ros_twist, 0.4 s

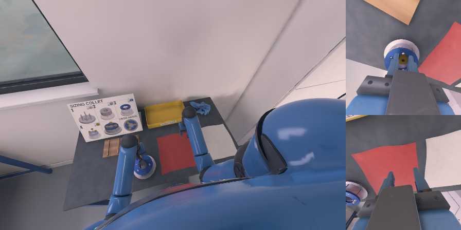R 430 -259 117, 0 1 -100, -15 -99 -1, 54. L 398 70 104, 0 1 -100, 7 -100 -1, 25. Base. Camera 98 -28 876, 54 -22 -81, -38 -92 0

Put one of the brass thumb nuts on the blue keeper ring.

right_twist: {linear: {x: 0.000, y: 0.000, z: 0.000}, angular: {x: 0.00, y: 0.00, z: 0.00}}
right_gripper: {position: 0.054}
left_twist: {linear: {x: 0.001, y: 0.000, z: -0.021}, angular: {x: -0.01, y: 0.00, z: 0.00}}
left_gripper: {position: 0.000}
cmd_vel: {linear: {x: 0.000, y: 0.000}, angular: {z: 0.000}}
